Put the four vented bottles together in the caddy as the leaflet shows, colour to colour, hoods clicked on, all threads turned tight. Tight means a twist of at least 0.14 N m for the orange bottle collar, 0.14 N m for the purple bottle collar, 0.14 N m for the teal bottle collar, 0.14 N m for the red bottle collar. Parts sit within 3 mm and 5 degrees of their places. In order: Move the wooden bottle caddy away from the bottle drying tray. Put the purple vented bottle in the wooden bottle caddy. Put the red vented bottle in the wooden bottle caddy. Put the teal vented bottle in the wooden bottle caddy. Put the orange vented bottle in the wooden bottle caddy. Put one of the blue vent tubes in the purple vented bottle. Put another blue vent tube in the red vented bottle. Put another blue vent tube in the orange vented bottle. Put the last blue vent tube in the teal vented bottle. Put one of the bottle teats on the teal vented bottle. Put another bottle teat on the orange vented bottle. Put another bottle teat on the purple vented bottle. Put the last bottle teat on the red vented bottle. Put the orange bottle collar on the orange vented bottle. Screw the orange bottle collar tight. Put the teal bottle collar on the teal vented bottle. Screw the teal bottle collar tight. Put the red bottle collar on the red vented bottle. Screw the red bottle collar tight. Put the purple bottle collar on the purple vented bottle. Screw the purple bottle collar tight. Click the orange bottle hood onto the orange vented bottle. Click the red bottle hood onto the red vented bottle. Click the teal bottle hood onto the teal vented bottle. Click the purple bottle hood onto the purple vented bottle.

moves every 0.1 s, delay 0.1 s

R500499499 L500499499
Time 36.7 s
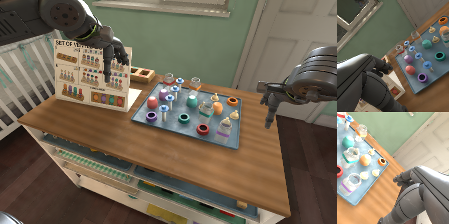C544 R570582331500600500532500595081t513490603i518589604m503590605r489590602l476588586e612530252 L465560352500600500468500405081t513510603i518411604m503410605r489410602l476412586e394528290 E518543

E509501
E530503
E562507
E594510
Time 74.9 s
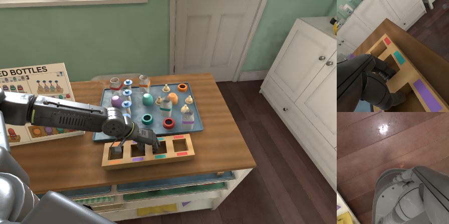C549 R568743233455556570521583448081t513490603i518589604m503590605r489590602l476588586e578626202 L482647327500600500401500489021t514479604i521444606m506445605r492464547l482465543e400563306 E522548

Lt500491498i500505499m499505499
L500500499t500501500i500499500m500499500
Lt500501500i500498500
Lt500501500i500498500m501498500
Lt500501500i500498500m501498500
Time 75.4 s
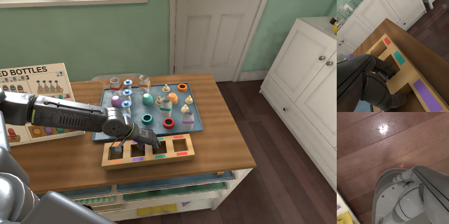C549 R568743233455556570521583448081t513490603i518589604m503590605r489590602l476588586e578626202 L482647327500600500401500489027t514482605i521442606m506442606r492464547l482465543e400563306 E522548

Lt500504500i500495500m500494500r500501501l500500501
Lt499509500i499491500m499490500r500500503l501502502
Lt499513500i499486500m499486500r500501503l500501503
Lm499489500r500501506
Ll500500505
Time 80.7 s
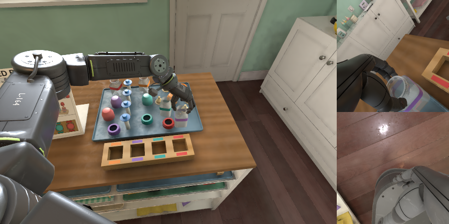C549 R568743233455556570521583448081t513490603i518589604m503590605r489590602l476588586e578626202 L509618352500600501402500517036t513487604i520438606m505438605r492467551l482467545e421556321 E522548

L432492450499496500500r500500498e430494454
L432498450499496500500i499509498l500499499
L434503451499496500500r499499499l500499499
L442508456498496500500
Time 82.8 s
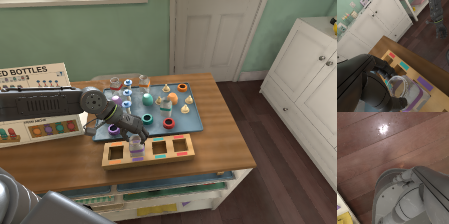C549 R568743233455556570521583448081t513490603i518589604m503590605r489590602l476588586e578626202 L472628325500600500400500508036t513487604i520438605m505438605r492465547l482465542e389558294 E522548

hold
L500501498
hold
hold
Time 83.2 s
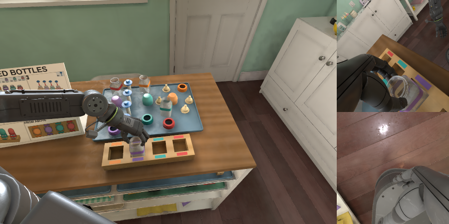C549 R568743233455556570521583448081t513490603i518589604m503590605r489590602l476588586e578626202 L472629325500600500400500508036t513487604i520438605m505438605r492465547l482465542e390558295 E522548

hold
Lt500490499i499505499m500505499r500499500
Lt499500500i500501500m500501500r500500499
Lt500501500i500499500m500499500r500501500
Lt500501500i500498500m500498500r500501500
Lt500501500i500497500m500498500
Lt500502500i500497500m500497500
L500499500t500508500i500492500m500491500r500500503l500502502
Lt500507500i500492500m500491500r500501503l500502504
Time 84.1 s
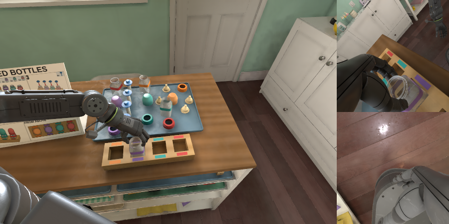C549 R568743233455556570521583448081t513490603i518589604m503590605r489590602l476588586e578626202 L472629325500600500400500508043t513490605i520434605m506434606r492466547l482465542e390558295 E522548

Lt500504500r500500506l500501503
Lr500500504l501501505
Lr500500503
Lr500500502
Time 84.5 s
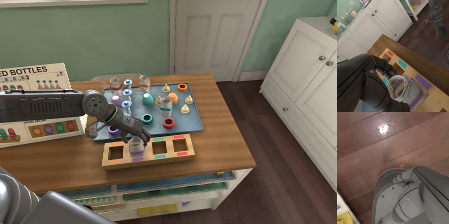C549 R568743233455556570521583448081t513490603i518589604m503590605r489590602l476588586e578626202 L472629325500600500400500508056t513495605i520427605m506426606r492466553l482467547e390558295 E522548

L499493501500498500500r500500502
L496483507500494500500l500500501
L489476520500487500500
L480475538500477500500
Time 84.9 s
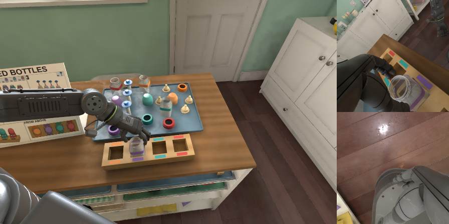C549 R568743233455556570521583448081t513490603i518589604m503590605r489590602l476588586e578626202 L471626327500600500400500504056t513495605i520427605m506426605r492466555l482467550e388558293 E522548

L473479553500470500500
L469484562500466500500
L467488565501465500500
L467490566501464500500
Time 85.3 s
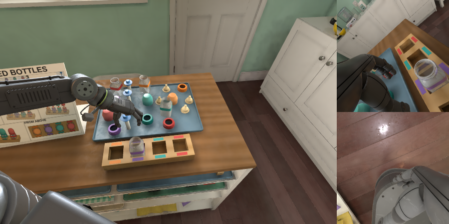C549 R568743233455556570521583448081t513490603i518589604m503590605r489590602l476588586e578626202 L463619345501600499404500471056t513495605i520427605m506426605r492466555l482467550e388557292 E522548

L466492567501464500500
L467494567501464500500
L466495567501464501500e513497521
L467497567501464501500e517496525
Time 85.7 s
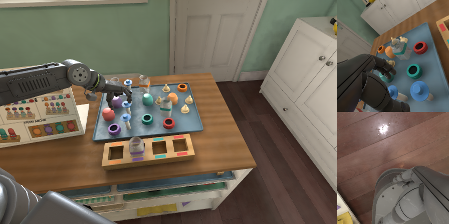C549 R568743233455556570521583448081t513490603i518589604m503590605r489590602l476588586e578626202 L452617367501600499424500435056t513495605i520427605m506426605r492466555l482467550e391557296 E522548

L466498567501464501500e521496528
L466499567501464501500e527497531
L467501566501465501500e532498534
L468503565501465501500
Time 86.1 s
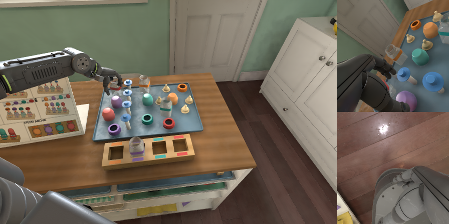C549 R568743233455556570521583448081t513490603i518589604m503590605r489590602l476588586e578626202 L441617390501600499457499410056t513495605i520427605m506426605r492466555l482467550e399555306 E522548

L472507557502469501500
L479510544502475501500
L487509528502483501500
L493506514
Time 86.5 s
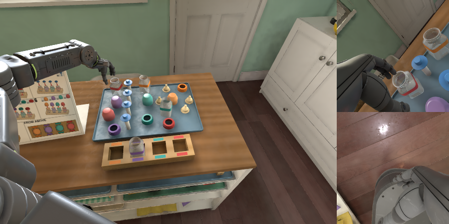C549 R568743233455556570521583448081t513490603i518589604m503590605r489590602l476588586e578626202 L432620408501600499489499401056t513495605i520427605m506426605r492466555l482467550e411557315 E522548

hold
hold
hold
hold
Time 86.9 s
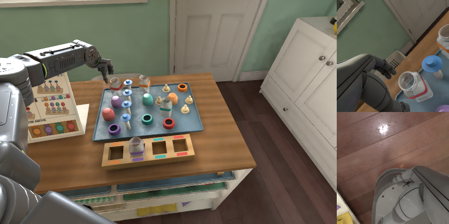C549 R568743233455556570521583448081t513490603i518589604m503590605r489590602l476588586e578626202 L430621411501600500494500400056t513495605i520427605m506426605r492466555l482467550e413558317 E522548

B503500499
B510500497
B516500496
B514500497
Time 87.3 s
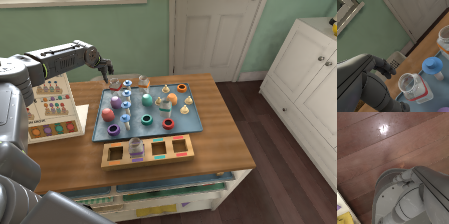C549 R569743234455556570521583448081t513490603i518589604m503590605r489590602l476588586e579626204 L431621411501600501494501400056t513495605i520427605m506426605r492466555l482467550e414558319 E522548

hold
hold
hold
L498494495
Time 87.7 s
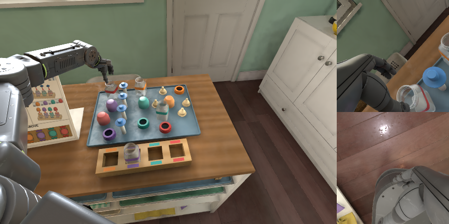C549 R568743233455556570521583448081t513490603i518589604m503590605r489590602l476588586e578626202 L430621410501600500494500400056t513495605i520427605m506426605r492466555l482467550e412558316 E522548

L499494496500499501500
L498494496
R500500500 L498495496500499500500
hold
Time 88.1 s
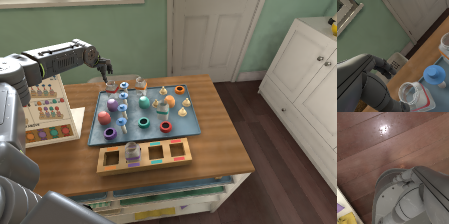C549 R568743233455556570521583448081t513490603i518589604m503590605r489590602l476588586e578626202 L430619409500600500495500400056t513495605i520427605m506426605r492466555l482467550e411557315 E522548

hold
hold
hold
hold
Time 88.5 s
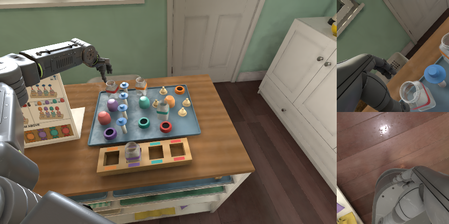C549 R568743233455556570521583448081t513490603i518589604m503590605r489590602l476588586e578626202 L430619409500600500495500400056t513495605i520427605m506426605r492466555l482467550e411557315 E522548

L502511499
L502522500500500501500
L502530500
L501528500
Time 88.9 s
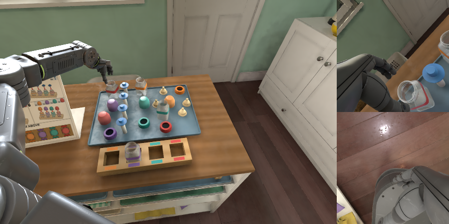C549 R568743233455556570521583448081t513490603i518589604m503590605r489590602l476588586e578626202 L430624410500600500495500400056t513495605i520427605m506426605r492466555l482467550e413560317 E522548

L501519499
hold
hold
hold
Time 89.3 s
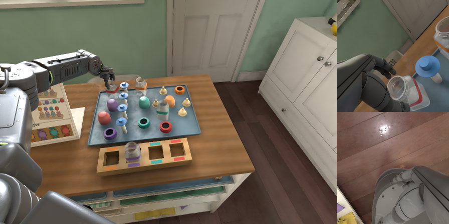C549 R568743233455556570521583448081t513490603i518589604m503590605r489590602l476588586e578626202 L430630410500600500495500400056t513495605i520427605m506426605r492466555l482467550e414562317 E522548

L500499499
hold
Lt499495500i500505500m500506500
Lt499489500i500511500m500511500
Lt500489500i500512500m500512500
Lt500489500i500512500m500512500
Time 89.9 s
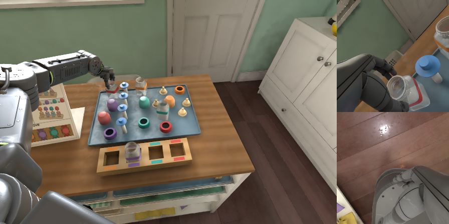C549 R568743233455556570521583448081t513490603i518589604m503590605r489590602l476588586e578626202 L430630410500600500495500400042t512489605i520434606m506434606r492466555l482467550e414562317 E522548

Lt500501500i500501500m500503500
Lt501494499i499502499m500502499
Lt501486497i499505498m500504497r500500498l500500498
Lt502480496i499508498m499507497l501500498
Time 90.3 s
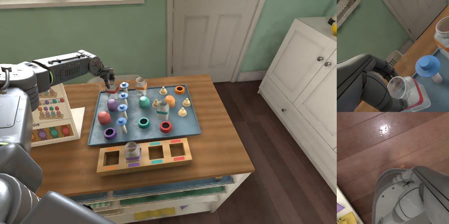C549 R568743233455556570521583448081t513490603i518589604m503590605r489590602l476588586e578626202 L430630410500600500495500400038t513488605i520437605m506437606r492466555l482467550e414562317 E522548

L501490498500501500500r500500497
L501475496500503500500t501482496i499511498m500510497l501500498
L504459488500508500500r500500498
L509446475500514500500m500510498r500500498l500500498
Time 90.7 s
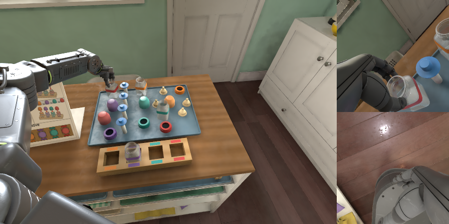C549 R568743233455556570521583448081t513490603i518589604m503590605r489590602l476588586e578626202 L430626409500600500493500400036t513486604i521437605m505438605r492466552l483467547e411559315 E522548

L515443460500518500500e462476469
L522448447500520500500r500500498l500500498
L529457438500521500500
L535467433499521500500m500509497r500500498l500499498
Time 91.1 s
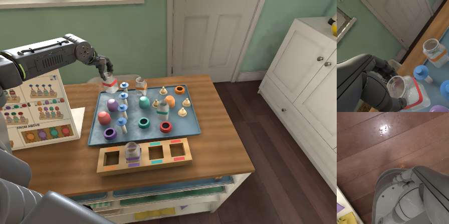C549 R568743233455556570521583448081t513490603i518589604m503590605r489590602l476588586e577626202 L436609397499600501474501403036t513486604i521438605m505438605r492467550l482467545e398553304 E522548

L540473432499521499500
L543479433499521499500
L547484434498521499500r500499499l500499499
L550488435498521500500
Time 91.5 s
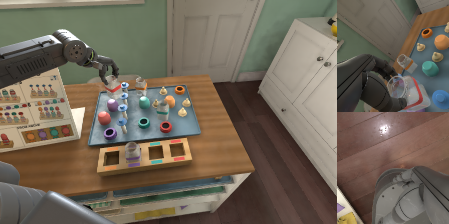C549 R568743233455556570521583448081t513490603i518589604m503590605r489590602l476588586e577626203 L448600375500600502452501412036t513487604i521438605m505438605r492467549l482466544e390553295 E522548

L554491437499521500500
L557495439499521500500
L559497442499522499500r499499499l500499500
L561500444498522499500e514494517
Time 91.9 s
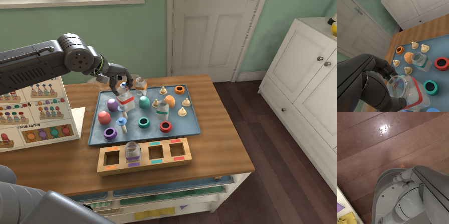C549 R568743233455556570521583448081t513490603i518589604m503590605r489590602l476588586e577626203 L466597354499600502433501426036t513487604i521438605m505438605r492466548l482466543e389553294 E522548

L564502447498521500500e519490526
L566504450499521500500
L568507454499521500500
L568510458499521499500
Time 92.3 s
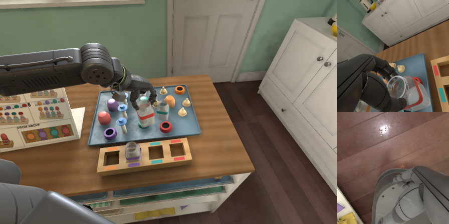C549 R568743233455556570521583448081t513490603i518589604m503590605r489590602l476588586e578626203 L487598337499600501417500445036t513487604i521438605m505438605r491465547l482465543e398550305 E522548

L562512465499519499500
L550514473499515499500
L534512482500510499500
L519508490500506499500
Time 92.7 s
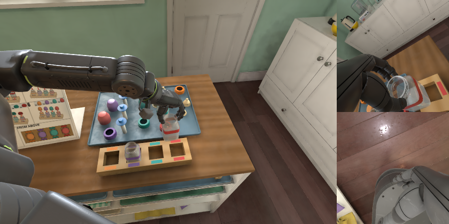C549 R568743233455556570521583448081t513490603i518589604m503590605r489590602l476588586e577626202 L506602327499600500407499463036t513487604i521438605m505438605r491465547l482465543e411549316 E522548

hold
hold
hold
hold
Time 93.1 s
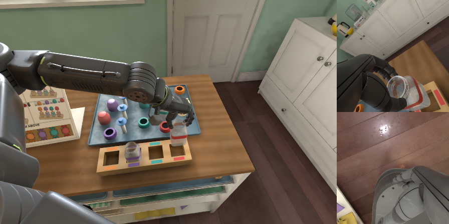C549 R568743233455556570521583448081t513490603i518589604m503590605r489590602l476588586e578626202 L509603325500600500406500466036t513487604i521438605m505438605r491465547l482465543e413550317 E522548

L500506500
L500514501
L500525501e505508503
L500534501
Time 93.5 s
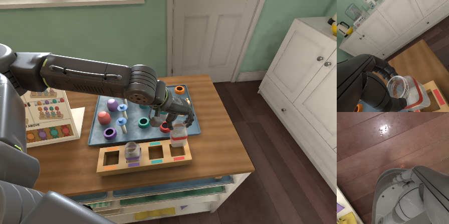C549 R568743233455556570521583448081t513490603i518589604m503590605r489590602l476588586e577626202 L510608326500600500406500466036t513487604i521438605m505438605r491465547l482465543e413552317 E522548

L500539500
L500540499
L499537498
L499531498
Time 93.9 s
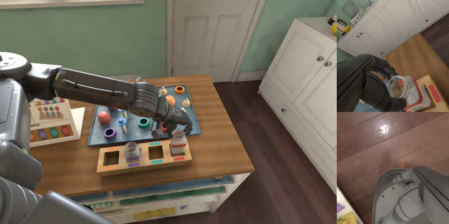C549 R568743233455556570521583448081t513490603i518589604m503590605r489590602l476588586e577626203 L510621326500600500406500466036t513487604i521438605m505438605r491465547l482465543e415557318 E522548

L499525499
L500519499
L500512499
hold
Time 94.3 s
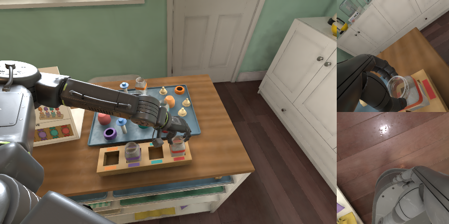C549 R568743233455556570521583448081t513490603i518589604m503590605r489590602l476588586e577626203 L510628326500600500406500466036t513487604i521438605m505438605r491465547l482465543e416561319 E522548

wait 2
Lt500486498i498507499m500506498r500499500
Lt500495500i499502500m500502500
Lt500501500i500499500m500499500r500501500
Lt500501500i501499500m500499500r500501500
Lt500501500i501498500m500498500
Lt500502500i500498500m500498500
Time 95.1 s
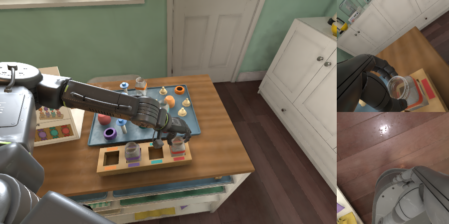C549 R568743233455556570521583448081t513490603i518589604m503590605r489590602l476588586e577626203 L510629326500600500406500466041t512489604i521436605m505436605r491465547l482465543e416562319 E522548

Lt500505500i500494500m500493500r500500501l500501501
Lt500508500i499491500m500490500l500500502
Lt500505500r500501505l500501503
Lr500501504l501503503
Ll501502504
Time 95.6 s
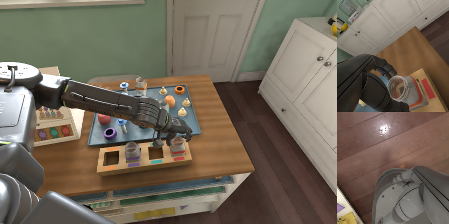C549 R568743233455556570521583448081t513490603i518589604m503590605r489590602l476588586e577626203 L510629326500600500406500466056t512495604i520427605m505427605r492466550l482466545e416562319 E522548

Lr500500502
L499497500l500500502
L497486507500501500500r500500502
L494476517r500500502l500500501
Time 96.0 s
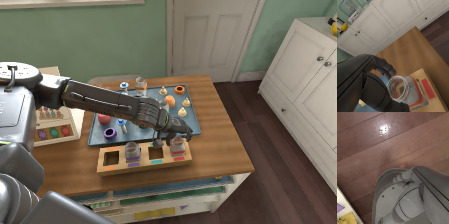C549 R568743233455556570521583448081t513490603i518589604m503590605r489590602l476588586e577626203 L509628326500600500406500466057t512496604i520426605m505426605r492466553l482467549e416561318 E522548

L488472537500501500500l500500501
L482475556500501500500e495478496
L478481570500502500500r500500501
L476486576
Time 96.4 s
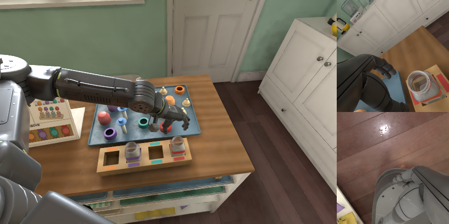C549 R568743233455556570521583448081t513490603i518589604m503590605r489590602l476588586e577626203 L505620339500600500405500468057t512496604i520426605m505426605r492466555l482467550e413554318 E522548

L476492577500502500500
L477497574
L481502561
L486506545501501499500
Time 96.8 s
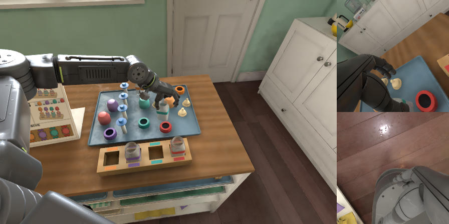C549 R568744233455556570521583448081t513490603i518589604m503590605r489590602l476588586e577626203 L498618365500600499405499470057t512496604i520426605m505426605r492466555l482467550e417556319 E522548

L492506525
L496504511
hold
hold
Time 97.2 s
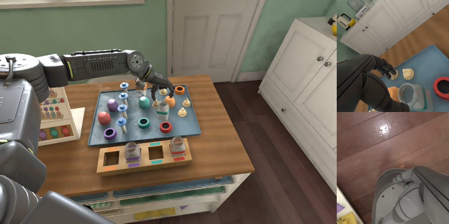C549 R568743233455556570521583448081t513490603i518589604m503590605r489590602l476588586e577626202 L495620374501600499405500470057t512496604i520426605m505426605r492466555l482467550e420558320 E522548

hold
L500511499501500501500
L500522499
L500529499
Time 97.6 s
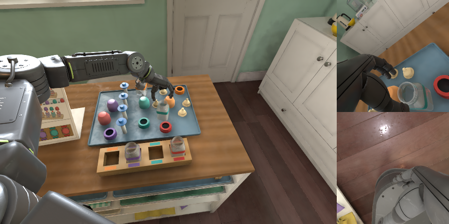C549 R568744233455556570521583448081t513490603i518589604m503590605r489590602l476588586e577626203 L495623374500600500404500470057t512496604i520426605m505426605r492466555l482467550e420560321 E522548

L500527499
L500518499
hold
hold
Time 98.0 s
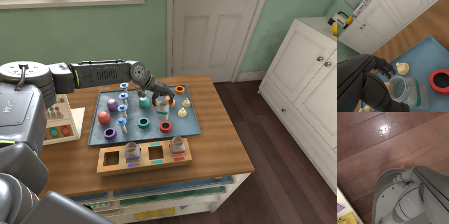C549 R568743233455556570521583448081t513490603i518589604m503590605r489590602l476588586e577626202 L495630374500600500405500470057t512496604i520426605m505426605r492466555l482467550e421563321 E522548

L500500499
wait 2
Lt500494500i500506500m500506500
Lt500488500i500511500m500511500
Lt500488500i500512500m500512500
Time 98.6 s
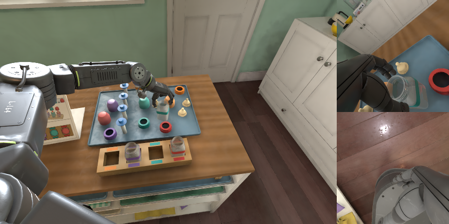C549 R568744233455556570521583448081t513490603i518589604m503590605r489590602l476588586e577626203 L495631374500600500405500470047t512491604i520432605m505431606r492466555l482467550e421563321 E522548

Lt500489500i500512500m500512500
Lt501501500i500501500m500501500
Lt501493499i499502499m500502498r500500499
Lt502485497i499504498m500504497r500500497l501500498
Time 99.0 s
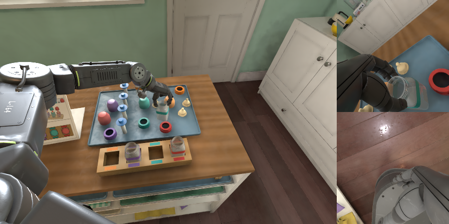C549 R568744233455556570521583448081t513490603i518589604m503590605r489590602l476588586e577626203 L495631374500600500405500470039t512488605i520437605m505436606r492466555l482467550e421563321 E522548

Lt501480496i499508498m500507497
L500492498500502500500t501482497m500508498e499494500
L500481497500505500500i499510499m500510498r500500498l501500498e498490500
L499468489500513500500r500500498
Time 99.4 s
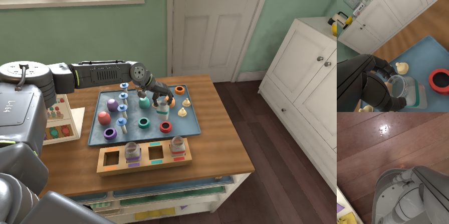C549 R568743233455556570521583448081t513490603i518589604m503590605r489590602l476588586e578626202 L495628374500600500404500472036t512485604i520436605m505436605r492466552l483467548e421561321 E522548

L498459476500523500500t501482496r500500498l500500498
L496457463500532500500
L495459452500536500500r500500498l500500498
L494465445499538500500
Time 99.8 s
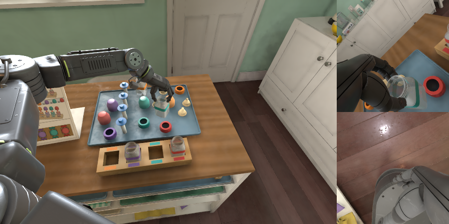C549 R568743233455556570521583448081t513490603i518589604m503590605r489590602l476588586e578626202 L494615364500600501400500503036t512486604i521437605m505437605r492467550l482467545e416558319 E522548

L493470441499538500500e486490492
L493475439499539500500t502482496r500499498l500499499
L493479437499539501500
L493483437499538501500
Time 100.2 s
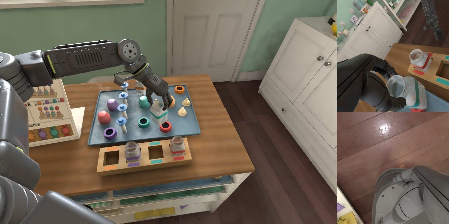C549 R568743233455556570521583448081t513490603i518589604m503590605r489590602l476588586e577626202 L492606344500600502411499545036t512486604i521437605m505437605r492466548l482467544e411555316 E522548

L493487438498537501500
L494492445498532501500
L495498456498526500500e500499500
L496502471499518500500
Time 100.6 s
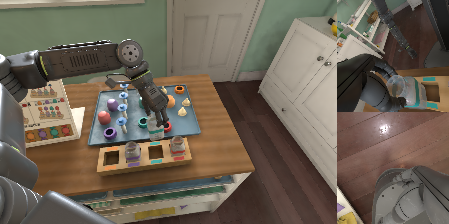C549 R568743233455556570521583448081t513490603i518589604m503590605r489590602l476588586e577626203 L490603326500600501434499575036t512486604i521437605m505437605r492466548l482466544e410555315 E522548

L498502484499510500500
hold
hold
L500500498
